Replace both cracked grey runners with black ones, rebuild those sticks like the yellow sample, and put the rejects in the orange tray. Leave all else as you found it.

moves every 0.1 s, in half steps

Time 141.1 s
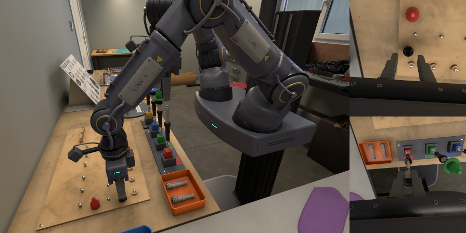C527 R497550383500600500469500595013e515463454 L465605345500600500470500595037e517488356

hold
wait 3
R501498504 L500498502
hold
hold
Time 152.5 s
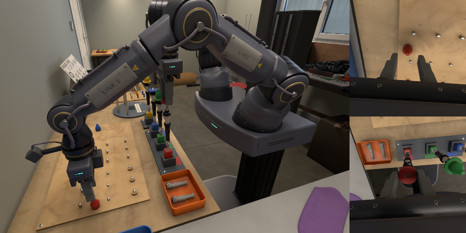C527 R497553384500600500469500595037e516463454 L447600340500600500470500595038e511498356

R501522502
R501514502e488508497
R501512502
R501508502
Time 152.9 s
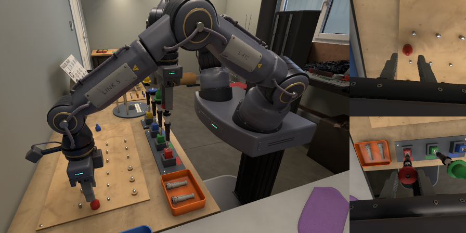C527 R497557384500600500469500595037e514464453 L447600340500600500470500595038e511498356

hold
hold
hold
R500508500
R502514500500500500511
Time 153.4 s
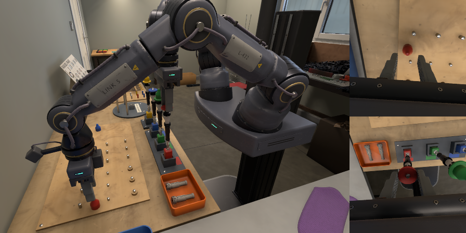C527 R497558384500600500469500595037e514465452 L447600340500600500470500595038e511498356

R501512502
hold
hold
hold
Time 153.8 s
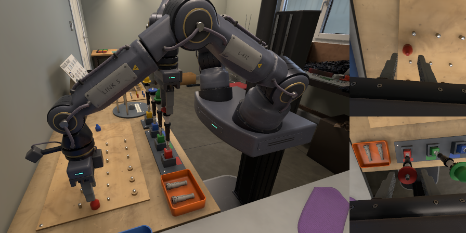C527 R497560384500600500469500595048e513465452 L447600340500600500470500595038e511498356

hold
R502494500
R502474500
R497454505500500500490
R474452522
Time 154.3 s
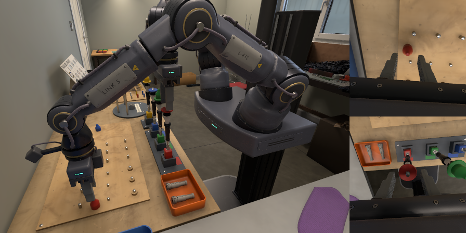C527 R497555384500600500469500595048e514464453 L447600340500600500470500595038e511498356

R446466542
R427496556500500500510
R421522561
R419538562500500500510
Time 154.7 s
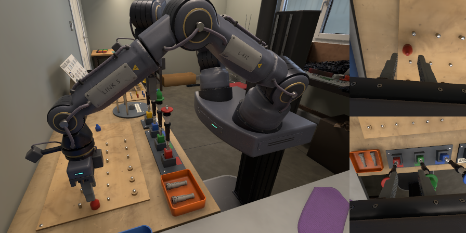C527 R485553393500600500469500595038e510464461 L447600340500600500470500595038e511498356

R419540562 L502498500
R418540564
R421538563500500502484
R419540562
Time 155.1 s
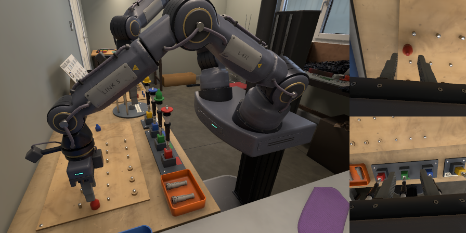C527 R465562407500600500469500595038e503467466 L447600340500600500470500595038e511498356

R419540561
R417540562500500500500
R419540562
R419540562
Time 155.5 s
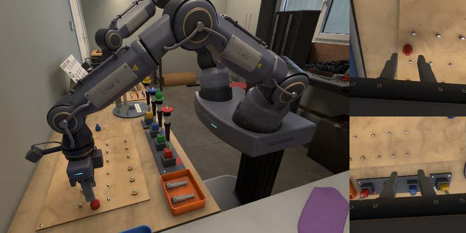C527 R448571420501600500469500595038e495473469 L447600340500600500470500595038e511498356

R419538561
R417538560
R419540561
R421544561
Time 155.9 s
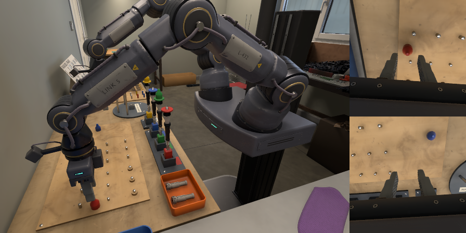C527 R432578431501600500469500595038e485482472 L447600340500600500470500595038e511498356

R424548560
R432560551
R446570542
R469568525
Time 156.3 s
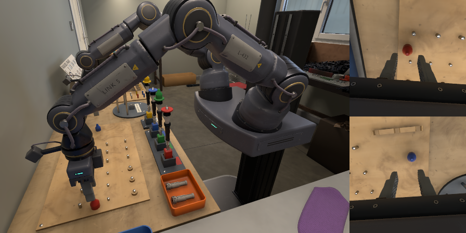C527 R416590443501600500469500595038e476495475 L447600340500600500470500595038e511498356

R489554510
R500530500
R502510499
hold
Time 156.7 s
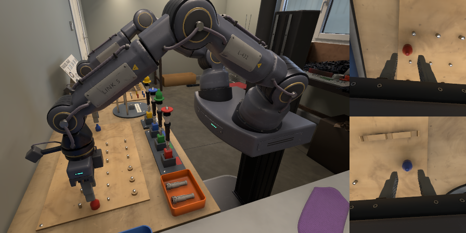C527 R413600445500600500469500595038e474500474 L447600340500600500470500595038e511498356

hold
R502498500
hold
R502498499
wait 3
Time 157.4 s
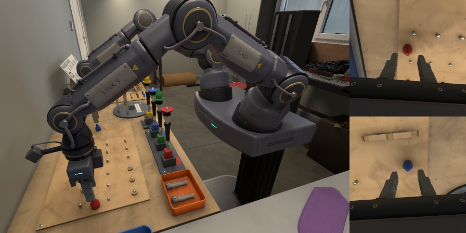C527 R413600445500600500469500595038e474500474 L447600340500600500470500595038e511498356

R502512500 L502514500
R500530500 L504530501
R500546500 L504546501
R502550500 L502550500
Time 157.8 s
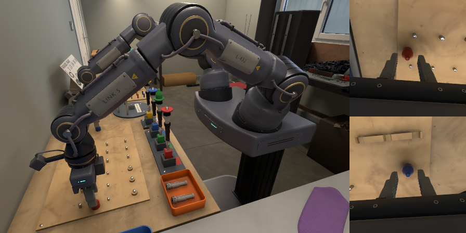C527 R413607445500600500469500595038e472503473 L447607340500600500470500595038e509501356

R502542500 L502544500
R502528500 L502528499
R502512500 L502512499
hold
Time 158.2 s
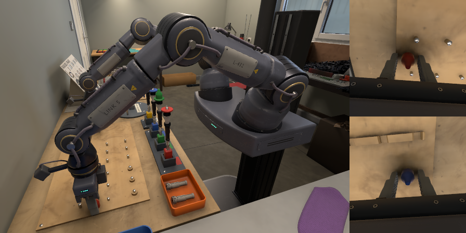C527 R413613445500600500469500595038e471508472 L447613340500600500470500595038e508506355

hold
R502498499500500500480 L501498502500500500480
hold
L502498500
R502498500
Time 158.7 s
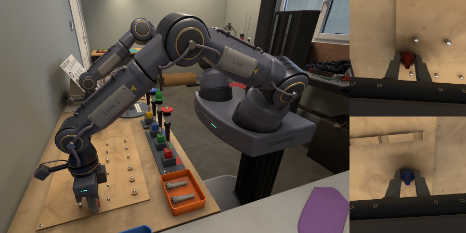C527 R413613445500600500469500595024e471508472 L447613340500600500470500595027e508506355

hold
hold
R502496500500500500494 L502496500
R502488500 L502488500500500500494
R502478500 L502478500
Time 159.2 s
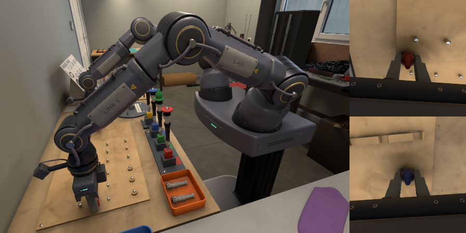C527 R413611445500600500469500595024e471507472 L447612340500600500470500595024e508505355

R502464500 L502464500
R504452499500498500500 L505452503500496500500
R521432497500486500500e519456517 L518430513500484500500
R541418494500472500500 L533410527500470500500
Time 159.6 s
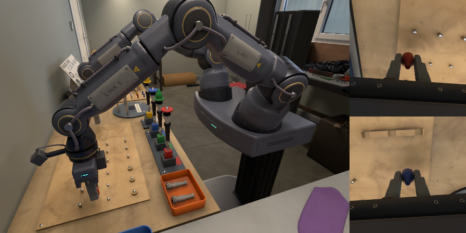C527 R416600444500600500463500593024e474500474 L449600342500600500462500593024e511498356

R560416490500466500500 L550406541500464500500
R573426487500464500500 L562420550500462500500
R580432485500464500500 L567428554500462500500
R582436483500464500500 L569428556500462498500e556426547
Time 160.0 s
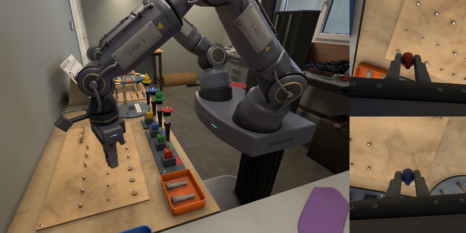C527 R429586442499600500442500582024e483484479 L460585351499600500441500581024e522479364

R585438482500464498500 L568428558500462498500
R584436484500464498500 L570428558500460498500
R584438484500466498500 L571430556500462500500
R586436484500464500500 L571428556500462500500
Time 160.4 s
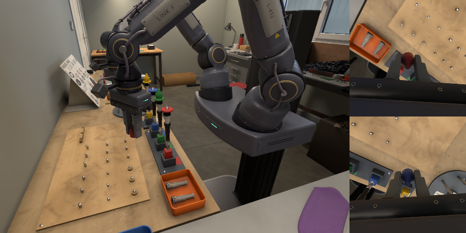C527 R449571438500600500421500561024e495472484 L476568365499600500418500558024e538464373

R586438484500464500500 L569430556500462498500
R584438484500466500500 L569432556500462498500
R585438482500466498500 L568432558500462500500
R584438484500464498500 L567436555500464500500
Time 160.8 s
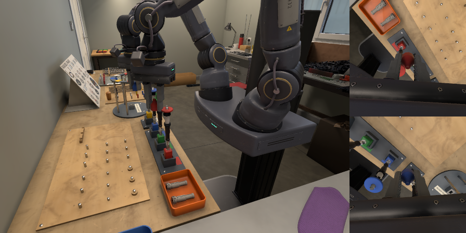C527 R464560435500600500409500542024e508463489 L489555376499600500407500536024e557456377

R582440483500466498500 L555458544500470498500
R578446484500468500500 L539480532500476498500
R565466487500474500500 L522492518500474500500
R547486491500478498500 L509496506500470500500
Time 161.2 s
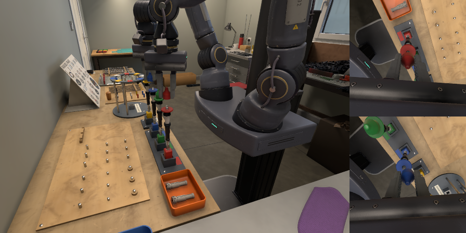C527 R480549432499600500402499520024e518459493 L498549383500600500401500516024e566453376

R526496496500466498500 L502498500500468500500
R509498498500448500500 L500500500500470500500
R504498501500424500500 L502500500500480500500
R502500500500404500500
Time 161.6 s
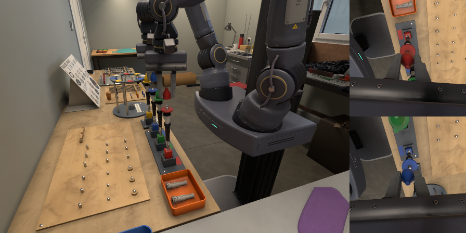C527 R484549431500600500404500473024e518459494 L498549383500600500400500495024e566453378

R502500500500396500500 L502498500
R502498500500394500500
R502498500498394500500
R502498500498396500500
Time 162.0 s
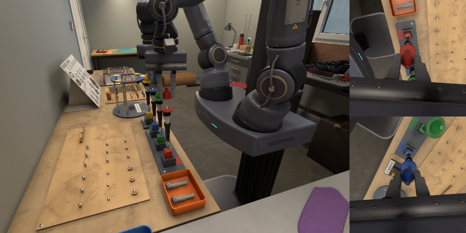C527 R483549431501600500449500414024e516460496 L498549383500600500400500495024e566453378

R502500500500412500500
R502500500500434502500
R502500500500464500500
R502498500500488500500
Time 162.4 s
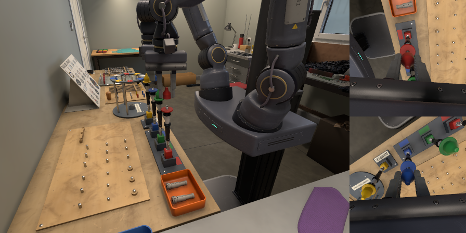C527 R483549431500600500487500401024e515461497 L498549383500600500400500495024e566453378

hold
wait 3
L504500499
hold
hold
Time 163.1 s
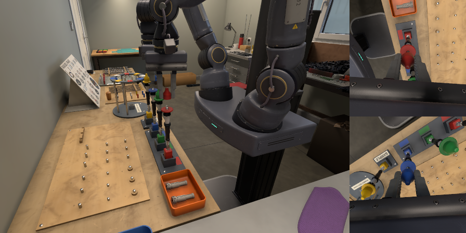C527 R483549431500600500487500401024e515461497 L498549383500600500400500495024e566453378

hold
R498514500500498500500 L501514506
R496530499 L498528510
R496532499 L498530508
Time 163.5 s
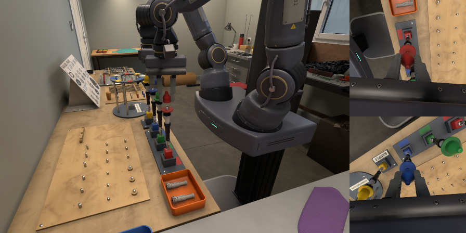C527 R483553431501600500488500401024e513462496 L497553384501600500400500495024e564453379

R500524500 L501524502
R502518500 L504520501
R502516500 L504516501
R502510500
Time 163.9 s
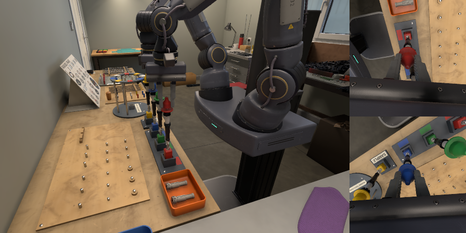C527 R482557431500600500488500401024e511463495 L497557384500600500400500495024e562454380

hold
hold
R502502500500524500500 L502500500500524500500
R502502500500552500500 L502500499500550500500
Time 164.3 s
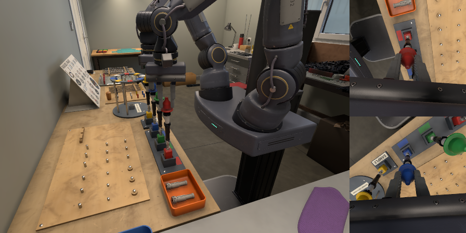C527 R482557431500600500476500403024e511463495 L497557384500600500400500507024e562454380

R502502500500578500500 L502500499500576500500
R502502500500596500500 L502500499500596500500
R504502501500604500500 L502500499500602500500
R504502501500608500500 L502500500500606500500
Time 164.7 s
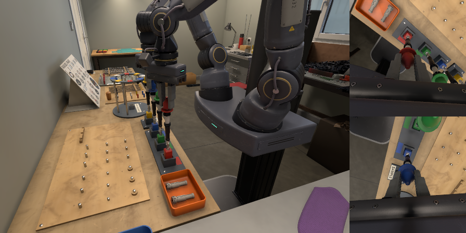C527 R482557431500600500426500432024e513461493 L497557384500600500421500561024e561454375

R504502501500608500500 L502500500500606500500
R504502501500608500500 L502500500500608500500
R504502501500608500500 L502500499502606500500
R502502500500606498500 L502500499502604500500
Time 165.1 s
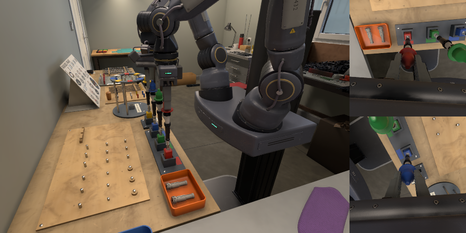C527 R482557431499600500401499513024e516460491 L498557384500600500496500600024e561455369

R502502500500608498500 L502500500500608500500
R504502501500608498500 L502500500500608500500
R504502501500610500500 L502500500500608500500
R504502501500608500500 L502500500500604500500e498504489
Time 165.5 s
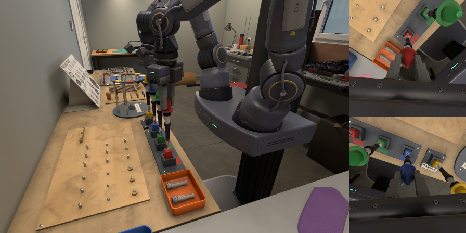C527 R482557431499600500439499579024e518458489 L498557384500600500568500574024e561456365

R504502501498606500500 L502500500502604500500
R504502501498608500500 L502500500500606500500
R504502501499608498500 L502500500500606500500
R502502500499608498500 L502500500500606500500
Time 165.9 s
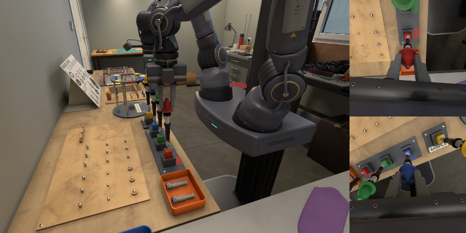C527 R482557431500600500512500599024e520457487 L497557384500600500600500506024e561457362

R502502500500608500500e502498492 L502500500500608500500
R502502500500606500500 L502500500500606500500
R502502500500606500500 L502500500500604500500
R502502500500608500500 L502500500500606500500
